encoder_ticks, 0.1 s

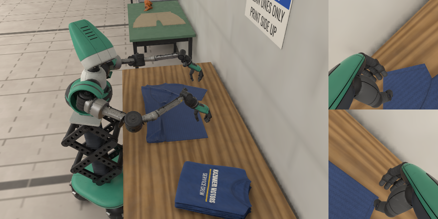R joints 80 23 -60 65 51 -68 22, 704 -112 917, 0 0 -100, 97 24 -1, 31, tips 15 24 124, 21 70 125, 4 70 126, -13 71 122, -28 73 109. L joints 75 44 -49 67 55 -68 14, 692 350 921, -1 0 -100, -100 0 1, 31, tips 15 -24 124, 21 -69 125, 4 -70 125, -12 -71 121, -27 -72 109. Torso joints 215. Base. Camera 567 -1494 2019, -5 80 -60, 100 4 -3
2964,2315,1370,2789,2632,1277,2296,31,15,24,124,21,70,125,4,70,126,-13,71,122,-28,73,109,2897,2551,1491,2809,2679,1276,2209,31,15,-24,124,21,-69,125,4,-70,125,-12,-71,121,-27,-72,109,215,0,0,2048

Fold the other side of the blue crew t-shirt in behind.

2962,2322,1372,2795,2635,1277,2295,31,15,24,124,21,70,125,4,70,125,-13,71,122,-28,73,109,2897,2552,1491,2818,2677,1274,2217,31,15,-23,124,21,-70,125,4,-69,125,-13,-71,122,-27,-73,109,215,8,30,2016
